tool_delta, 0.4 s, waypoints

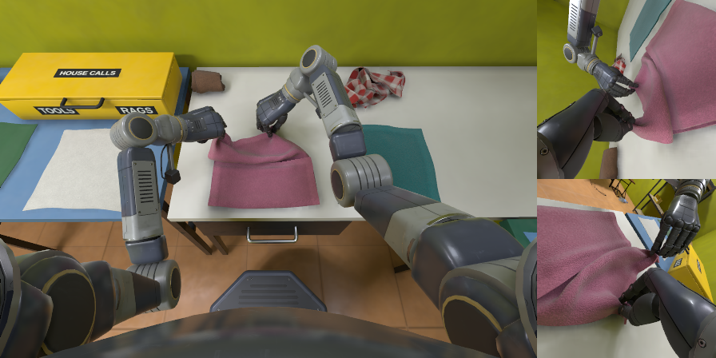R 6 590 473, -7 99 11, -92 -2 -39, 0, tips 14 36 125, 22 50 126, 2 50 126, -13 47 122, -27 49 109. L -142 540 422, 3 86 51, -95 19 -25, 0, tips 14 -45 123, 23 -53 127, 4 -44 123, -13 -47 122, -28 -49 109. Base. Head 0 62. Camera 1400, 0 88 47, 100 0 0

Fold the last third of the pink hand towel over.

R506495484503495508501t507542477i496475487m503486492r500500500l500500500 L500500500t507463477i495528486m502507496r500500500l500499500 B500500500 E500500
